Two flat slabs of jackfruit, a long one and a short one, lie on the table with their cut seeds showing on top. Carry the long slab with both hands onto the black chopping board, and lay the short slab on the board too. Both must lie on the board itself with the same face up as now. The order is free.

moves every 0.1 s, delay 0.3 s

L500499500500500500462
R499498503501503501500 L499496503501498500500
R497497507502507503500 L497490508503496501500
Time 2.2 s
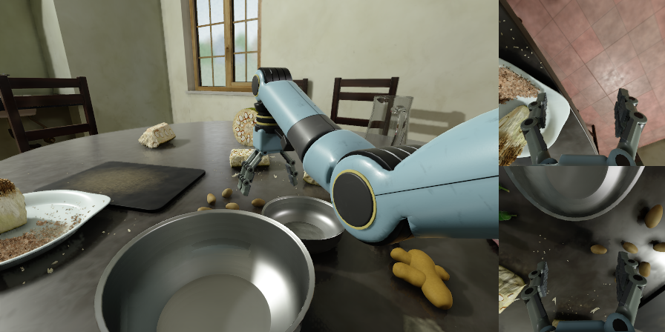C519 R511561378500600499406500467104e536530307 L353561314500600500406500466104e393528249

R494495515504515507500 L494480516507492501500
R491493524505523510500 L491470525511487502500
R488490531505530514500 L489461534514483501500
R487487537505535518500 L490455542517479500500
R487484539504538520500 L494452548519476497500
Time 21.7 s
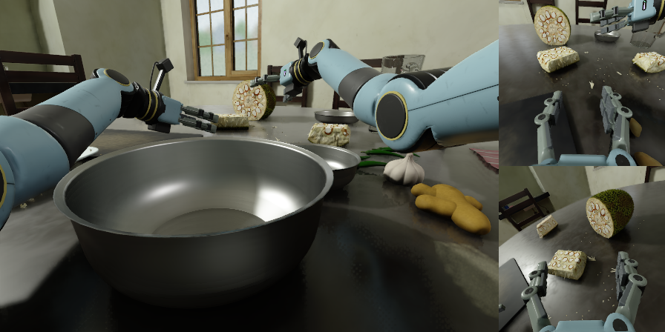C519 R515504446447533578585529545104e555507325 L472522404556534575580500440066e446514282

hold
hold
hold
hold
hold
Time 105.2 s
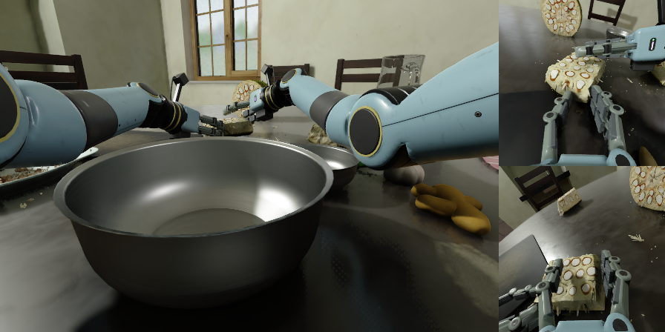C519 R490522436432537563573533560065e546511322 L478529411550537578586488451034e448502287

hold
hold
hold
hold
hold
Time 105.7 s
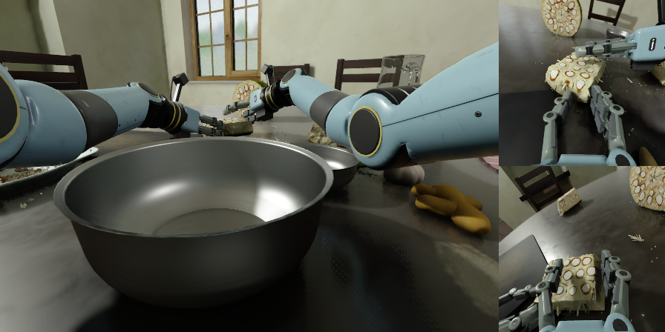C519 R490522436432537563573533560065e546511322 L478529411550537578586488451034e448502287

hold
hold
hold
hold
hold
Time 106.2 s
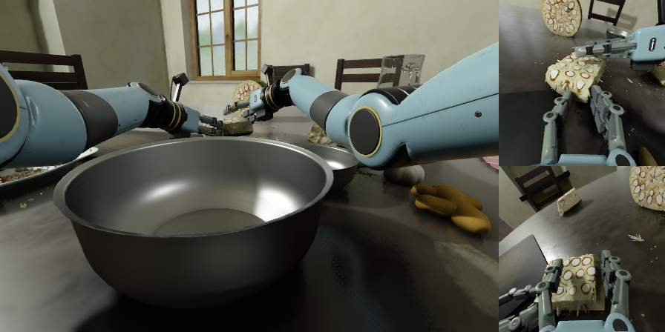C519 R490522436432537563573533560065e546511322 L478529411550537578586488451034e448502287

hold
hold
hold
hold
hold
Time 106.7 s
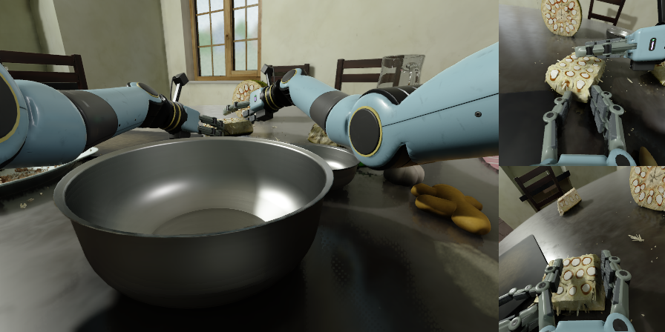C519 R490522436432537563573533560065e546511322 L478529411550537578586488451034e448502287

hold
hold
hold
hold
hold
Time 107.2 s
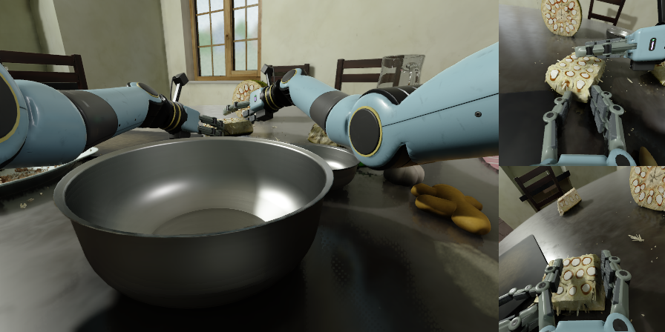C519 R490522436432537563573533560065e546511322 L478529411550537578586488451034e448502287

hold
hold
hold
hold
hold
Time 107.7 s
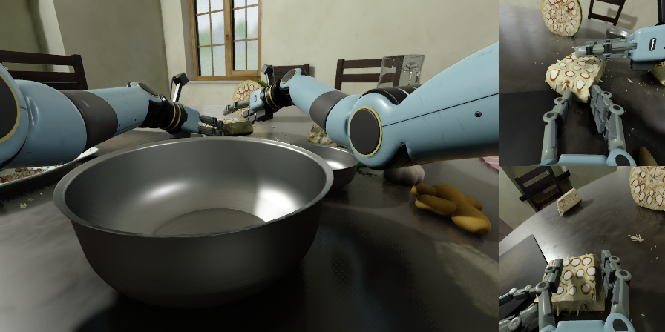C519 R490522436432537563573533560065e546511322 L478529411550537578586488451034e448502287

hold
hold
hold
hold
hold
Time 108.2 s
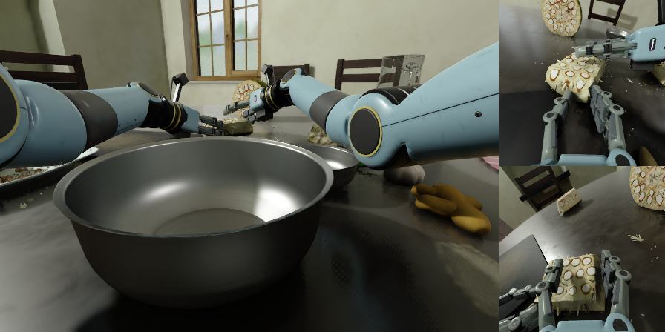C519 R490522436432537563573533560065e546511322 L478529411550537578586488451034e448502287

hold
hold
hold
hold
hold
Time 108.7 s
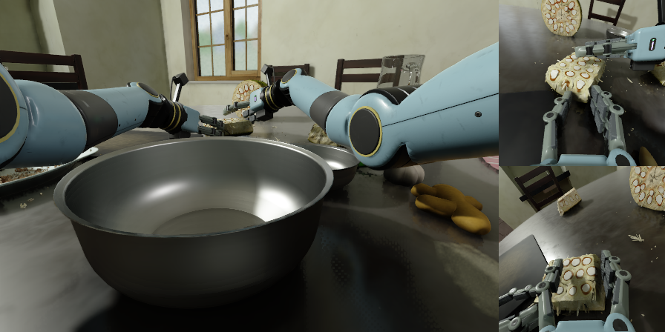C519 R490522436432537563573533560065e546511322 L478529411550537578586488451034e448502287

hold
hold
hold
hold
hold
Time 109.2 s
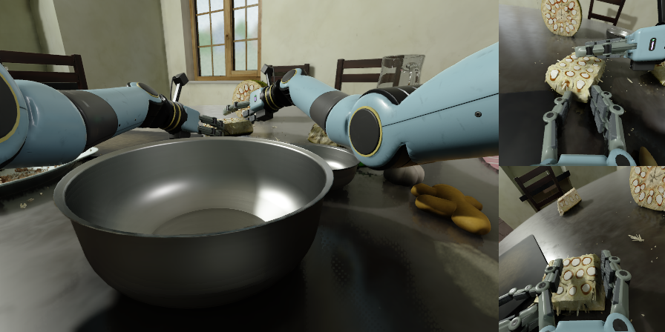C519 R490522436432537563573533560065e546511322 L478529411550537578586488451034e448502287

hold
hold
hold
hold
hold
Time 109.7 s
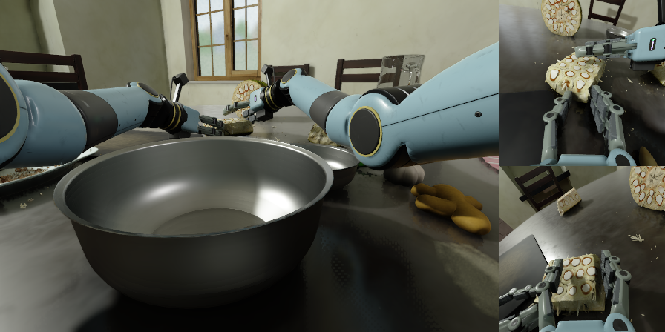C519 R490522436432537563573533560065e546511322 L478529411550537578586488451034e448502287

hold
hold
hold
hold
hold
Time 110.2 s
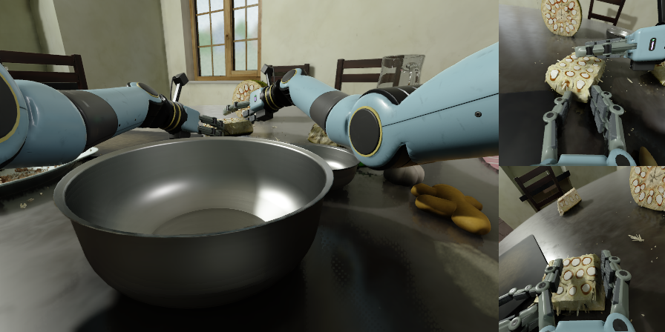C519 R490522436432537563573533560065e546511322 L478529411550537578586488451034e448502287

hold
hold
hold
hold
hold
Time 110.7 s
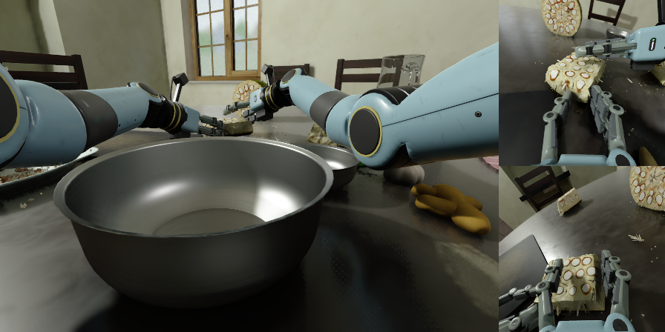C519 R490522436432537563573533560065e546511322 L478529411550537578586488451034e448502287

hold
hold
hold
hold
hold
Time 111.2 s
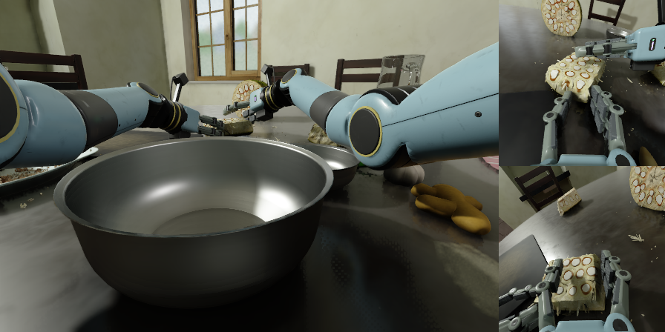C519 R490522436432537563573533560065e546511322 L478529411550537578586488451034e448502287

hold
hold
hold
hold
hold
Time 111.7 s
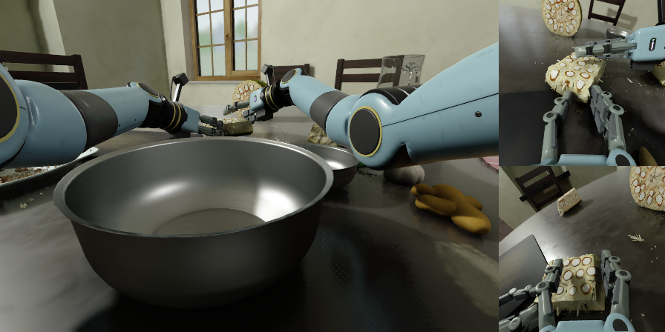C519 R490522436432537563573533560065e546511322 L478529411550537578586488451034e448502287

hold
hold
hold
hold
hold
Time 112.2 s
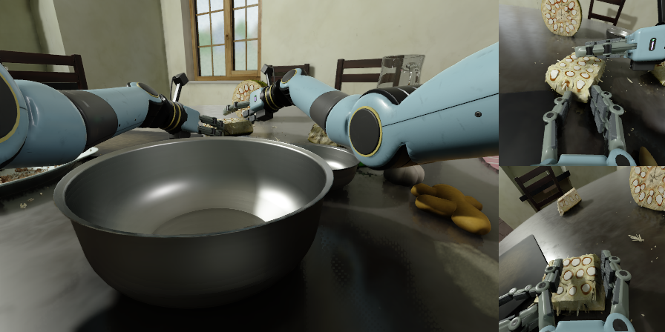C519 R490522436432537563573533560065e546511322 L478529411550537578586488451034e448502287

hold
hold
hold
hold
hold
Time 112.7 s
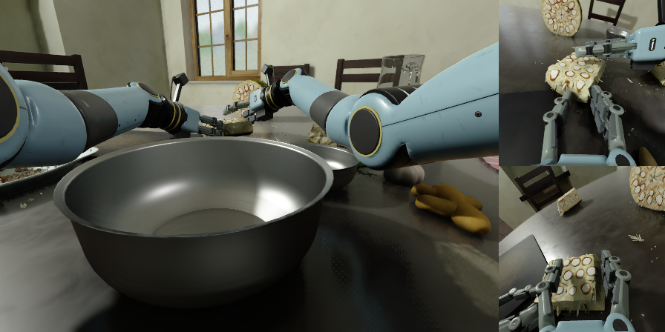C519 R490522436432537563573533560065e546511322 L478529411550537578586488451034e448502287

hold
hold
hold
hold
hold
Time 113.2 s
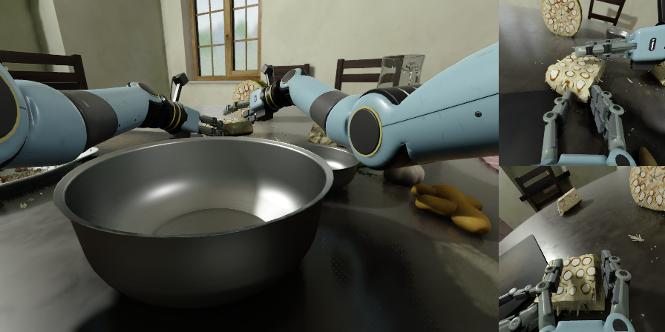C519 R490522436432537563573533560065e546511322 L478529411550537578586488451034e448502287

hold
hold
hold
hold
hold
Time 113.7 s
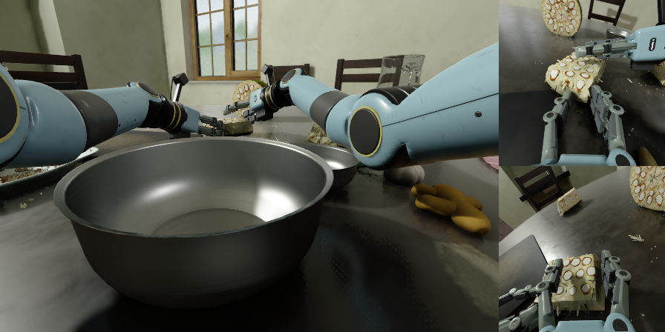C519 R490522436432537563573533560065e546511322 L478529411550537578586488451034e448502287

hold
hold
hold
hold
hold
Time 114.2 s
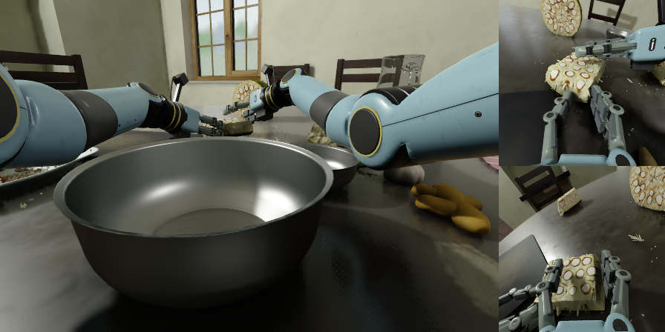C519 R490522436432537563573533560065e546511322 L478529411550537578586488451034e448502287

hold
hold
hold
hold
hold
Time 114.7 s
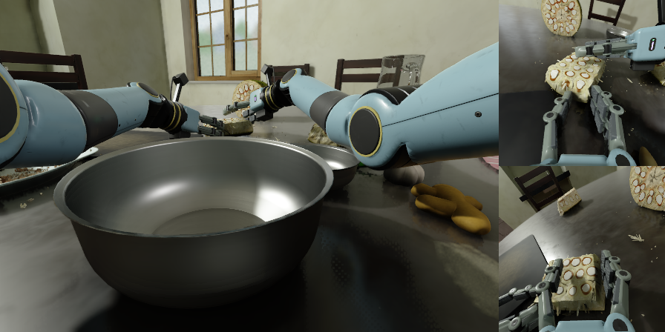C519 R490522436432537563573533560065e546511322 L478529411550537578586488451034e448502287

R495497496 L504497500
R494495496 L504495501
R494491496498498502500 L504492501
R494488496 L503488501
R493488495498498502500 L502487501500500500500
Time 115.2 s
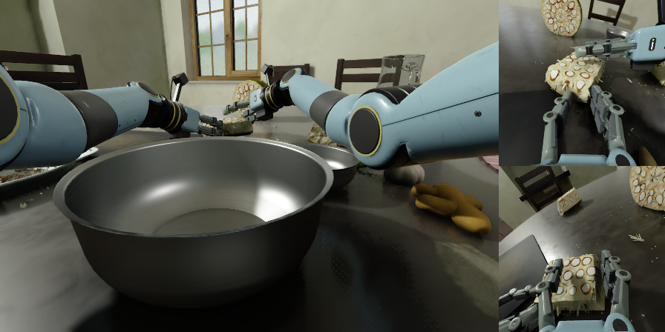C519 R490521436432537563573533560065e546511322 L478529411550538578586487451034e448502287

R491490495498498501500 L500488500
R488490494498497501500 L497488499
R486490492 L494489498501500501500
R487492492498498502500 L495490498
R489494493 L498493499500500500500
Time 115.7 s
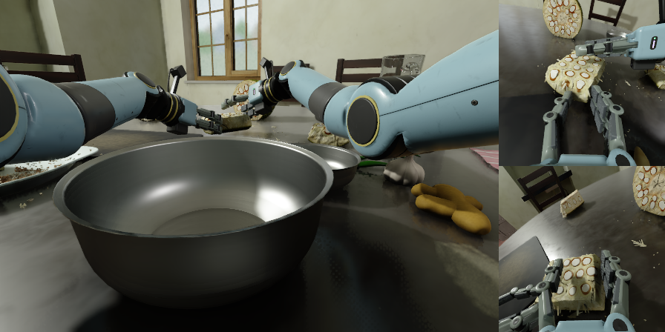C519 R488517436431537561572533561065e545508323 L476525411549539578586487452034e448502287

R492495495 L501494501500500500500
L503496501
hold
hold
R493498495499498501500 L502496501
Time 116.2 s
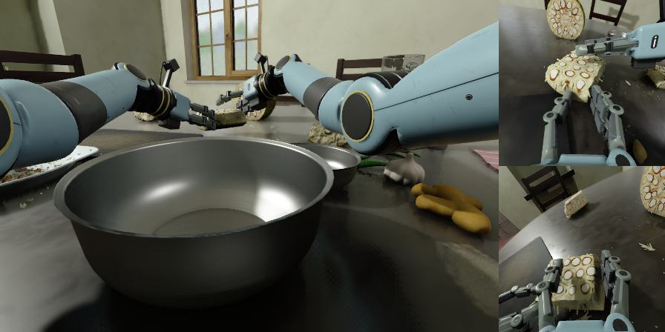C519 R485515435430537560571533562065e544507323 L473523410549540578587488452034e447504286

R490497494 L498495500
R484496492498497502500 L492495499500500501500
R479496491498496502500 L487495498500500502500
R475496490498495502500 L483495497500501502500
R472496489498495501500 L480496496499501502500
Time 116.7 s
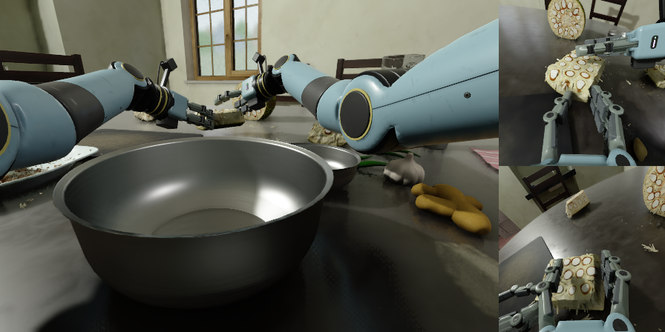C519 R483514434429537560570533563065e543507323 L471522410549540577587488452034e447505286

R468496488499496501500 L476496495499501503500
R466497487499496502500 L474497494499501503500
R465498486 L473498493498501503500
R466497486498497501500 L473498493498501504500
R465497485 L472496493498501504500
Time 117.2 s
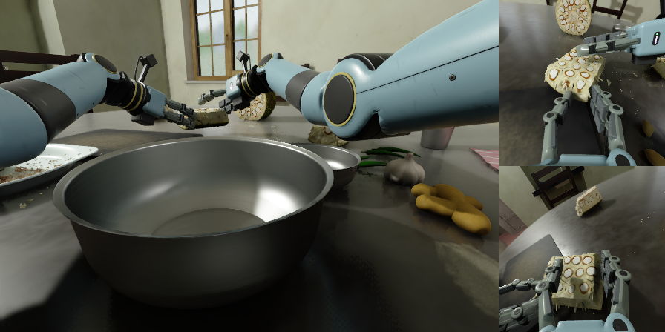C519 R471514431425537555566533568064e537503323 L458521407548545576587491451034e441507285

R465496485 L473496492498501504500
R465498485 L473497492499501504500
R466497484 L473498492499502504500
R466497484 L473498492498502504500
R467498484498500502500 L473497491498502504500
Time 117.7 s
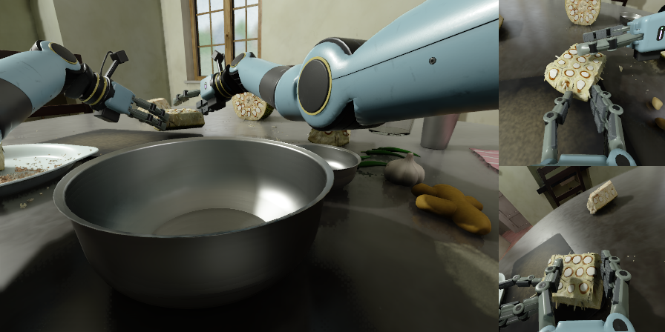C519 R453514425424537553564533569064e527499321 L440521401545553572586495450033e431507284

R469498484 L475499491498502504500
R472500485499501501500 L478500493499502503500
R476501487499501501500 L483501494499502503500
R479502488 L486503495499502503500
R484503491499500502500 L492504497
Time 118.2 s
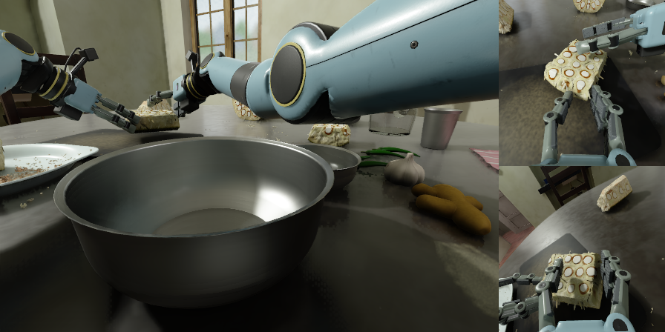C519 R438514419425537555566533568064e519497317 L424522396544559568585498447033e422505283

R489504492 L496505499
R493504493498500501500 L501505500
R495503495 L504504501
R496502496 L505503502
R496501496 L505502502
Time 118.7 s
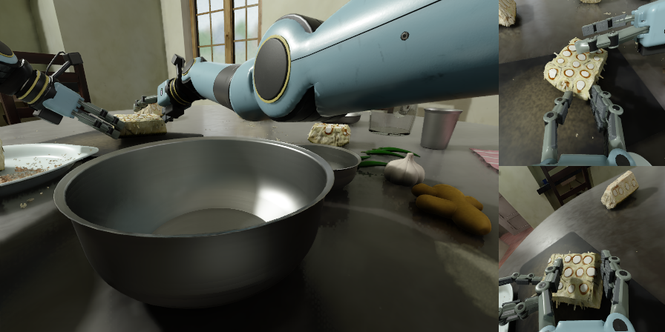C519 R433518417426537556567533566064e516497316 L418525394543561566584499445033e419505282

L505500502
hold
hold
R498501496 L503499501501501501508
R500501497 L502499500
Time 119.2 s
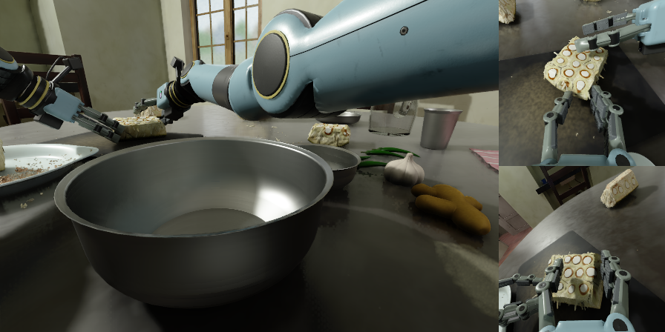C519 R433519417426537556567533566064e516495316 L418527394543561566584499446034e419505281

R502499500 L500498499
R505496502 L497497496
R508492504 L494493494
R509491505 L494490494
R507490504 L495490495
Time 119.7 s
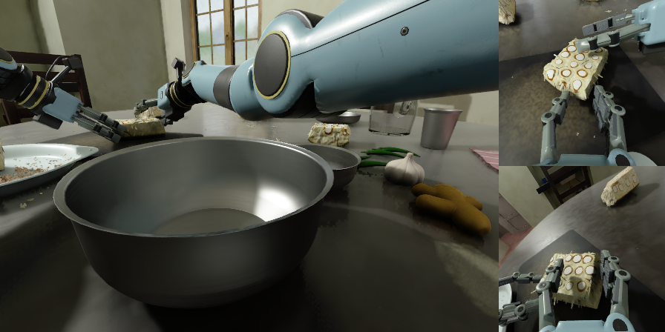C519 R433518417425537555566535566063e516495317 L417526393543561567584500445042e418506281

R505492502 L496492495
R503496501
L499498499
R501499500
hold
